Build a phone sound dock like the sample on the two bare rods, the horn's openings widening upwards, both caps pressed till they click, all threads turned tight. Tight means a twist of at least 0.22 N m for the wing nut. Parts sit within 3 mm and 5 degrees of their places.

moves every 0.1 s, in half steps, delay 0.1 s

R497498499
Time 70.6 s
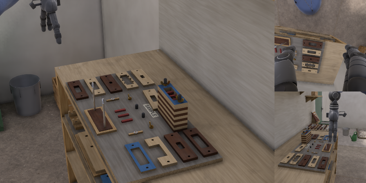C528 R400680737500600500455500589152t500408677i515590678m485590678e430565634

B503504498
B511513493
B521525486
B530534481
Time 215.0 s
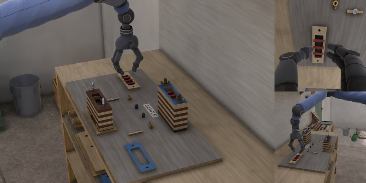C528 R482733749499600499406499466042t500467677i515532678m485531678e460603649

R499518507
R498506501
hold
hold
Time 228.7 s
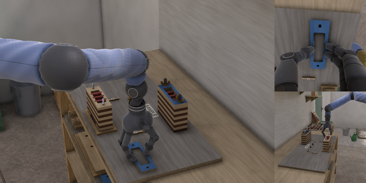C528 R495743593500600500406500465034t500468677i515524678m485525678e450613505

Ri500499500m500499500
Rt500511497i500492497m500493498
Rt500521493i500485494m500485495
Rt500529489i500479492m500479492
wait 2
R498476505
R495452515
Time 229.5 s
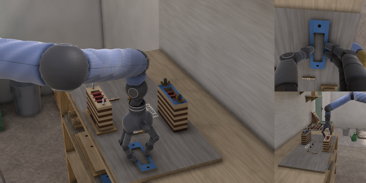C528 R495743593500600500406500465033t500468677i515524678m485524678e450612505

R491440547
R485444580
R484448599e539468570
R483452602e538468573
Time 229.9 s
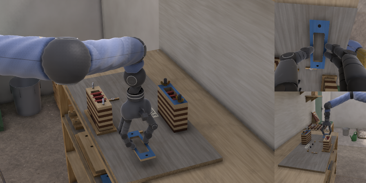C528 R493732605500600500406500465033t500468677i515524678m485524678e455607513

R482452600e536472572
R481452596e532478569
R479452597e530474574
R475452597e527472577
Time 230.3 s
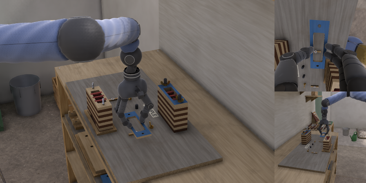C528 R490723625500600500406500465033t500468677i515524678m485524678e462600529

R466450596e522468571
R453452591e513446575
R440454581e506442569
R428456573e506458556
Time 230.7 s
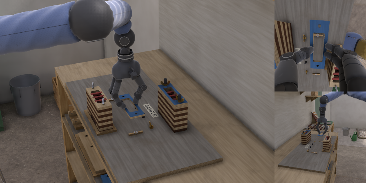C528 R482713645500600500406500465033t500468677i515524678m485524678e465589546

R423460560e505474543
R425464550e504480535
R440472538e502486527
R459480526501500502500e502494516
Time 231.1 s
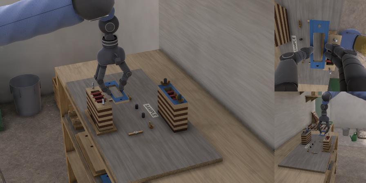C528 R467706657501600500406501465033t500468677i515524678m485524678e466583555

R477490514e502500504
hold
hold
hold
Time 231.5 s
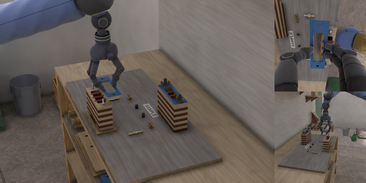C528 R463704659500600500406500465033t500468677i515524678m485524678e466583556

R468498502
R441500503
R441500503500500500500
R460500503
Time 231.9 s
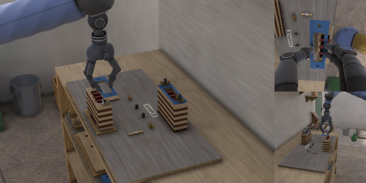C528 R456704659500600500406500465033t500468677i515524678m485524678e466583557

R479502502
R492504501
R498504501
R498504501
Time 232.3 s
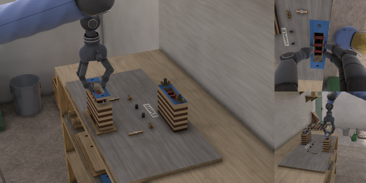C528 R453705659500600500406500465033t500468677i515524678m485524678e467584558

R496506502
R496506502e502504499
Re499500498
hold
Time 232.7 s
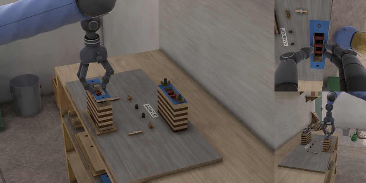C528 R453707659500600500406500465033t500468677i515524678m485524678e467584558

R496498502
hold
hold
R498502501501500502500
R500508500502500506500
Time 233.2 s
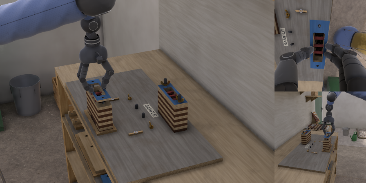C528 R453707659500600500406500465033t500468677i515524678m485524678e467584558

R502512499503500507500
R502514499504500505500
R500516500
R496516502499502498500
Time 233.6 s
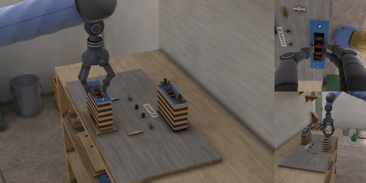C528 R453710659495600503406497465033t500468677i515524678m485524678e467588555

R494512502497502497500
R494506502498500494500
R496502502498500494500
R496502502498500494500
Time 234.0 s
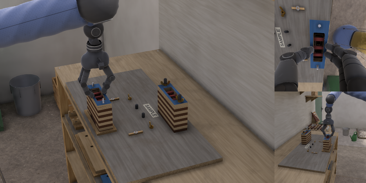C528 R453713659498600501406499465033t500468677i515524678m485524678e468588558

hold
hold
hold
Rt500526491i500481493m500481493
Rt500515495i500492496m500492496
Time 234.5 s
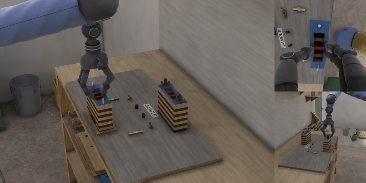C528 R453713659499600500406500465033t500468677i515524678m485524678e468588559

Rt500503499i500504499m500504499
Rt500498500i500508500m500508500
R496498502t500497500i500509500m500509500
Rt500496501
Rt500496500i500503500m500503500
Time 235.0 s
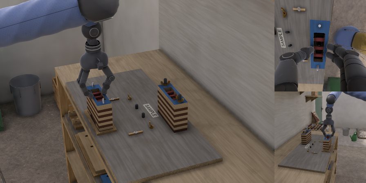C528 R453713659500600500406500465042t500467676i515532678m485532678e468588559

hold
Rt500498500i500499500m500499500
hold
R496492502
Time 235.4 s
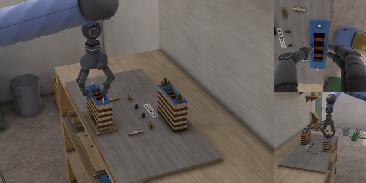C528 R453713659500600500406500465046t500465676i515533678m485533678e468588559

R496484502
R496474502t500501500
R496466502
R496470502
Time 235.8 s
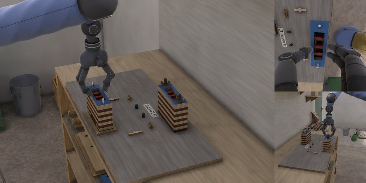C528 R453709659500600501406500465045t500465676i515533678m485533678e467586558

R498484501t500501500
Re498496496
hold
hold
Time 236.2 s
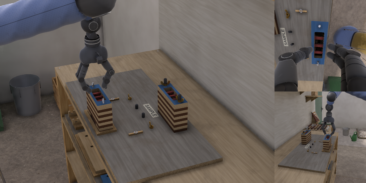C528 R453707659500600501406500465044t500466676i515533678m485533678e467584558

Rt500497501i500503501m500503501
Rt500484505i500517505m500516505
Rt500467506i500537505m500531505
Rt500454501i500544501m500548500
Rt500457496i500541496m500543496
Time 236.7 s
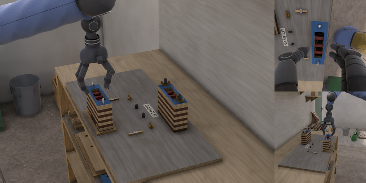C528 R453707659500600500406500465089t500443682i515557684m485554683e467584558

Rt500474495i500526495
Rt500488496
Rt500496498
hold
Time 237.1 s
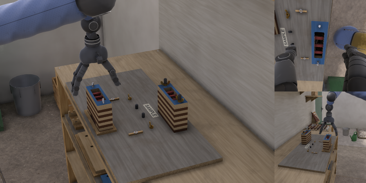C528 R453707659500600500406500465152t500410677i515590679m485589679e467584558

R496484502t500507499i500492499m500492499
R496462502t500512500i500488500m500489500
R496432502t500512499i500490499m500489499
R496408502t500509499i500490499m500489499e475450480
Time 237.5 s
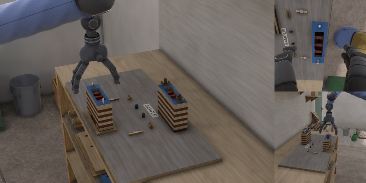C528 R453702659500600501406500465140t500418677i515580679m485580678e465580556

R500394500t500507500i500490500m500489500e469442478
R508390499t500506500i500489500m500488500e468444479
R527400498498504501500t500506500i500488500m500487500e463436483
R552418496498506501500t500507500i500489500m500488500e449414493
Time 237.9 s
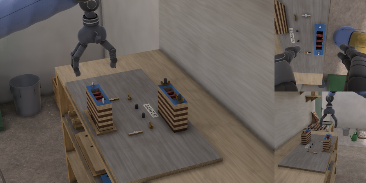C528 R454681659500600501406500466118t500427677i515568678m485567678e458567552

R578446494498508501500t500508500i500489500m500488500e456424498
R596478491499510498500t500508500i500488500m500488500e482470499
R603508488499510498500t500509500i500488500m500488499e506510500
R602528486499510498500t500509500i500488498m500488494e519528503
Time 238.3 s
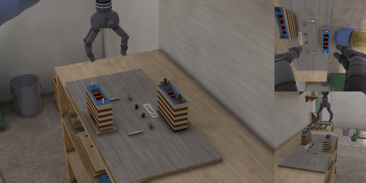C528 R472672657500600500404500472095t500436677i515555678m485552678e453558553

R598536486499510498500t500509500i500488491m500488488e523534508
R596538487499512498500t500509500i500488486m500487484e523534510
R583544477499512498500t500509500i500488485m500489488e522538500
R562552457500514496500t500512493i500489490m500489493e518542480
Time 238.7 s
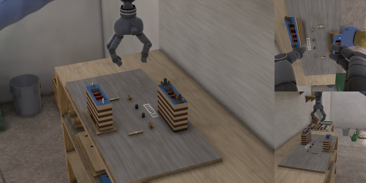C528 R493680654498600500402498479068t500446677i515538668m485535664e457564554

R523560441500514496500t500512489i500490495m500490498e513550452
R482562434501512497500t500512484i500491498m500487499e508558434
R460572443499510498500t500512488i500487500m500489500e507560439
R462586459499506498500t500510493i500495500m500495500e512558461
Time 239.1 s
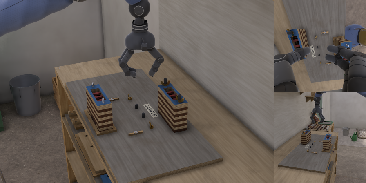C528 R496693642499600500401499488039t500462663i515526660m485523660e458574543

R474598478t500507497i500495500m500497500
R482604488500502500500t500505499i500496499
R489606494500502500500t500505500e524562501
R494606496t500507500e525562507
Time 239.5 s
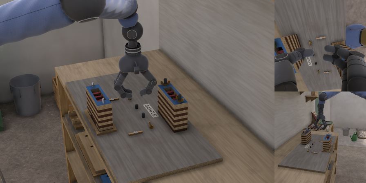C528 R492714637500600500400500490025t500471658i515519660m485518660e463586541

R496602500t500506500i500499500e524560512
R496596502t500506500e522560512
R498580501t500501500e518560508
R498558501t500502499i500497499m500497499e514566492
